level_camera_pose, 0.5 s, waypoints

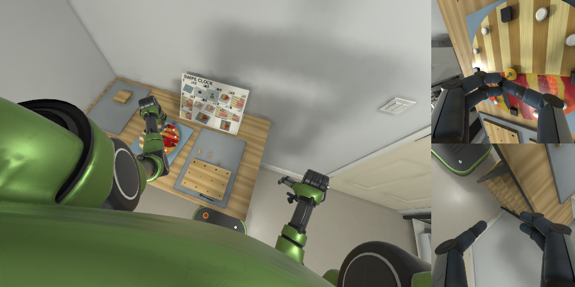R 358 850 181, -25 91 35, -52 -42 74, 56, tips 0 -37 145, 12 36 147, -12 36 147. L -355 859 505, -31 88 -36, 57 48 67, 0, tips 0 8 129, 12 -11 132, -12 -7 131. Base. Camera 1802, 0 89 46, 100 0 0
R589712295475591535448458574056t500500500i500500500m500500500 L411715376469588464557548567000t500500500i500500500m500500500 B500500500

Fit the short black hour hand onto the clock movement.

R589712295475591534448458574056 L411720377469590469562544565000t500499500i500506497m500499500
